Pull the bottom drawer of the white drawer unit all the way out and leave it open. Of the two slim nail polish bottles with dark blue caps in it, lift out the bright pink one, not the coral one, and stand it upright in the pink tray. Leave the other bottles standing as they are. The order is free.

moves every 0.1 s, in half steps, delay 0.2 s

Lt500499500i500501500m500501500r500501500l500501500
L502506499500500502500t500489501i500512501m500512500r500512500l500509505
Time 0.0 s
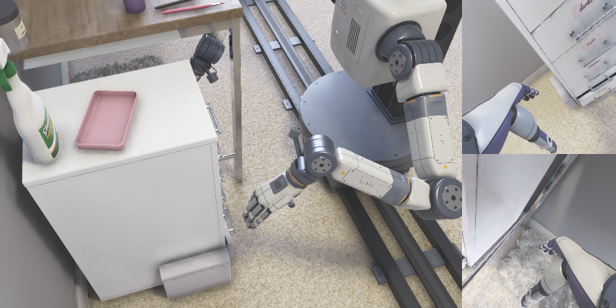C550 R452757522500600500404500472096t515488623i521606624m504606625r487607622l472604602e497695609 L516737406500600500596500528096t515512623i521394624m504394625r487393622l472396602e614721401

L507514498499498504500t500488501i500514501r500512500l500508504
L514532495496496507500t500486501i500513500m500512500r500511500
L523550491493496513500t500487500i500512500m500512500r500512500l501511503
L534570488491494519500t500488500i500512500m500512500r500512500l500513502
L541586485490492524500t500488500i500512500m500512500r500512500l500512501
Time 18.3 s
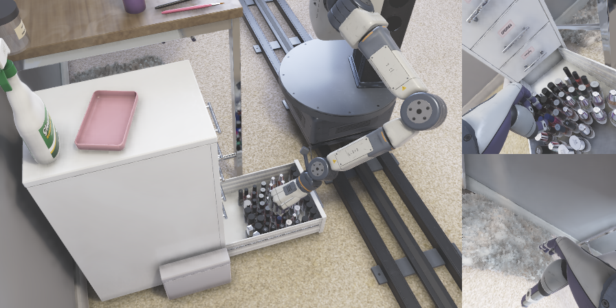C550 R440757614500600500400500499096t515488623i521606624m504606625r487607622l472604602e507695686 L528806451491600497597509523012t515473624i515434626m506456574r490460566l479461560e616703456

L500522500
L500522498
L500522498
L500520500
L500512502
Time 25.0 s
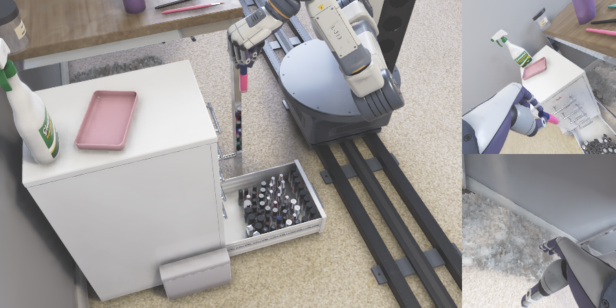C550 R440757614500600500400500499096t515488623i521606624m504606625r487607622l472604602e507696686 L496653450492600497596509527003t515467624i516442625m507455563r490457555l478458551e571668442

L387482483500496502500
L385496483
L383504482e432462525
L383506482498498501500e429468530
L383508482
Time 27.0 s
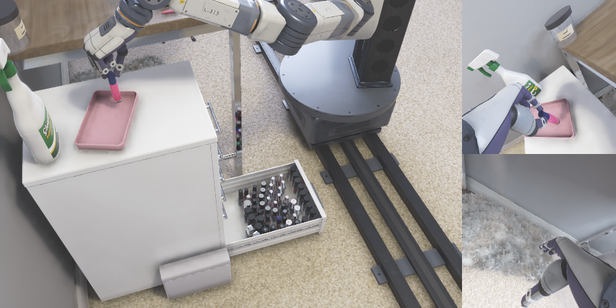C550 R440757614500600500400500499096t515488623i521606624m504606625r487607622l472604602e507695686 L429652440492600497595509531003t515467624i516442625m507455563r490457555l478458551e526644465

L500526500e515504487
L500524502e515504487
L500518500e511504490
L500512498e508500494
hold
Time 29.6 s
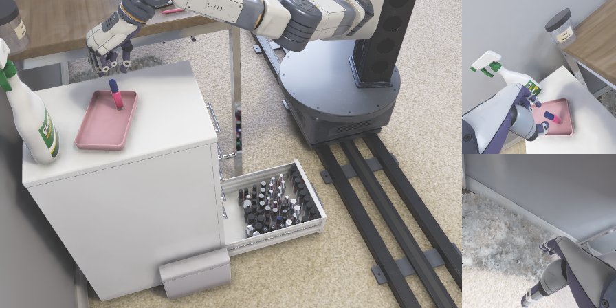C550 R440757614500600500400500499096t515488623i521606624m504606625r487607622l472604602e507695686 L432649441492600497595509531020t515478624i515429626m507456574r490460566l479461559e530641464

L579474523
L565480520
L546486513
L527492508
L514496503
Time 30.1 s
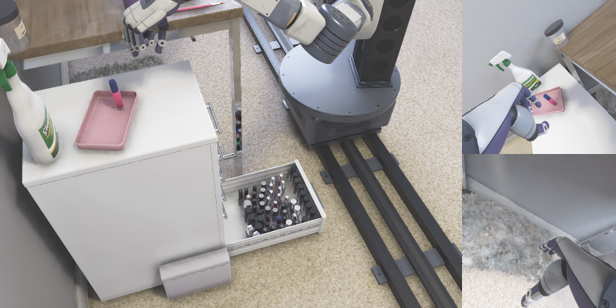C550 R440757614500600500400500499096t515488623i521606624m504606625r487607622l472604602e507695686 L451642447491600496595509531020t515478624i515429626m507456574r490460566l478461560e547642454

hold
hold
hold
hold
hold
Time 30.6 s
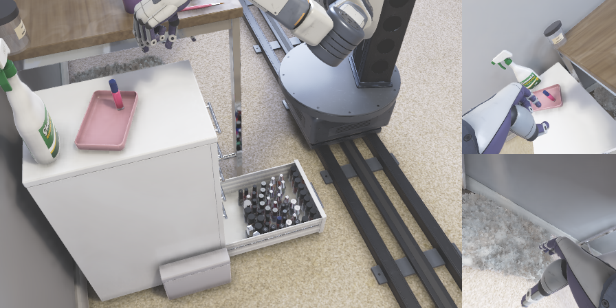C550 R440757614500600500400500499096t515488623i521606624m504606625r487607622l472604602e507695686 L455640448492600497595509531020t515478624i515429626m507456574r490460566l478461560e549642453

hold
hold
hold
hold
hold
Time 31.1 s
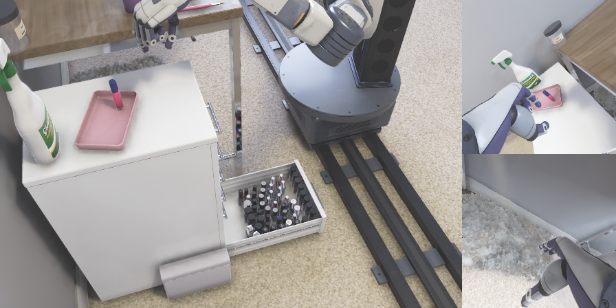C550 R440757614500600500400500499096t515488623i521606624m504606625r487607622l472604602e507695686 L455640448492600497595509531020t515478624i515429626m507456574r490460566l478461560e549642453

hold
hold
hold
hold
hold
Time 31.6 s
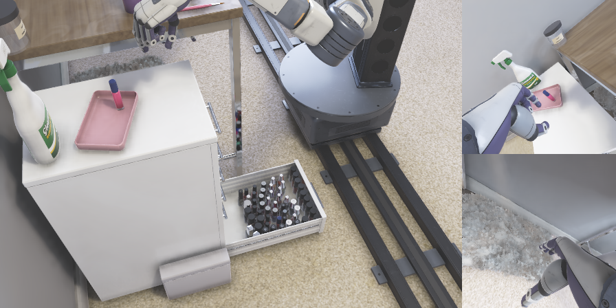C550 R440757614500600500400500499096t515488623i521606624m504606625r487607622l472604602e507695686 L455640448492600497595509531020t515478624i515429626m507456574r490460566l478461560e549642453

done
